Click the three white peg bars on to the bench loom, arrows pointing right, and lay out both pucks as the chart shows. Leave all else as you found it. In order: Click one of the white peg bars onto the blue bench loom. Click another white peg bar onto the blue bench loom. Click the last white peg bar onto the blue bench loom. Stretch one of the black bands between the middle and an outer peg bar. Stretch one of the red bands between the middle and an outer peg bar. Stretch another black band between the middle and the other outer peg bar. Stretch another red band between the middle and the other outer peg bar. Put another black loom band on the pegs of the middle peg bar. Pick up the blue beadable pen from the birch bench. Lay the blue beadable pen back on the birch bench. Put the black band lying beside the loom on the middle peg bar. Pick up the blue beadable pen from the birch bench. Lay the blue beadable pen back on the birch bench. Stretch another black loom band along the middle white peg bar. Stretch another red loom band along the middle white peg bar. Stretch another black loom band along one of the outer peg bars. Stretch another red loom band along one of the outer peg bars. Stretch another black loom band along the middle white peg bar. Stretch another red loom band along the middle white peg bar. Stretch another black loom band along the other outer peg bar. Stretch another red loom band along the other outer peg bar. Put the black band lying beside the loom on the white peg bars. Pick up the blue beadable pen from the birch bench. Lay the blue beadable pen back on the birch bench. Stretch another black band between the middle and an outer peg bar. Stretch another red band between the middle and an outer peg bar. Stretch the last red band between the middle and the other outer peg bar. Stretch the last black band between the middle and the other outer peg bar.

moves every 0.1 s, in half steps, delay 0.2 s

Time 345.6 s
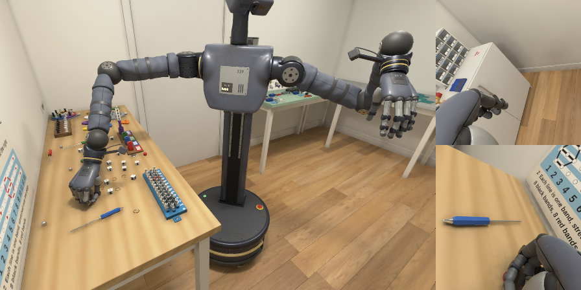C528 R397634390500600493490493401000t517541607i519552608m506543574r490540566l479539560e390541482 L614553387500600500525500597096t515512623i521394624m504394625r487393622l472396602e653558460

Rt500503498i500497498l500500499
R498500500t501504497i501495497m500500497r500500497l500500498
R498498500l501500497
R500490500m500500497r500500497
R504480501m500500497r500500497l501500497
R511470504m500500497
R518462507t500504498i500496498r500501498l500501498
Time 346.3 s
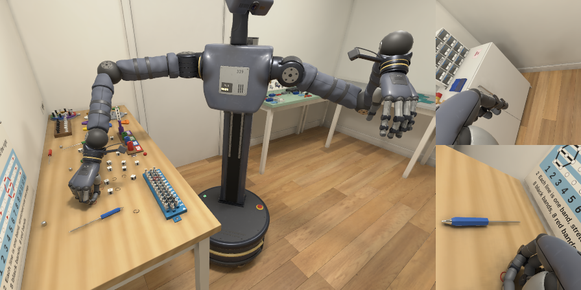C528 R397632390500600493490493401000t517541607i519551609m506543570r490539562l479539556e389539483 L613553387500600500525500597096t515512623i521394624m504394625r487393622l472396602e653558459

R526458507m500501498
R533462512l500501499
R546466516r500502499
R555470521e495490517
R550476519
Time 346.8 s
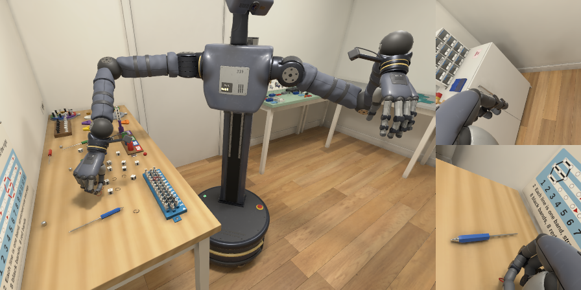C528 R405622393499600493490493401000t517541607i519551609m506544567r490541560l479540554e387536488 L614553387500600500525500597096t515512623i521394624m504394625r487393622l472396602e653558459

R537484514
R522490508m500500501
hold
R502500500
hold
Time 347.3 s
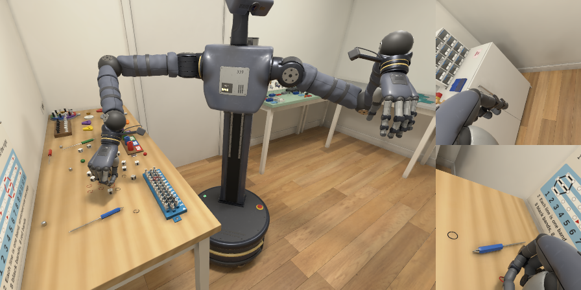C528 R413618397499600493490493401000t517541607i519551609m506544567r490542560l479540554e387535490 L614553387500600500525500597096t515512623i521394624m504394625r487393622l472396602e653558459

hold
R517500505502492502500
R535498512506484501500
R554496519509474502500
R567496522511466502500
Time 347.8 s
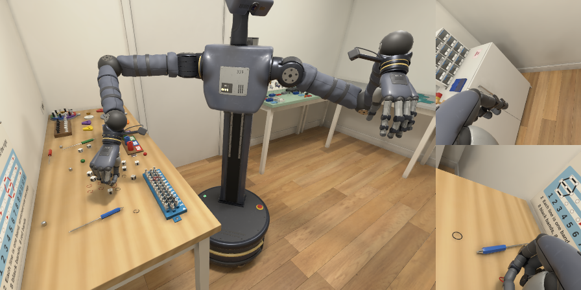C528 R416618397499600494494494400000t517541607i519551609m506544568r490542560l479540554e387535490 L613553387500600500525500597096t515512623i521394624m504394625r487393622l472396602e653558459

R573496523511464502500
R575498523511464502500
R578498524513462502500
R576498525513462502500e509494470
R575496523511464502500e512496465
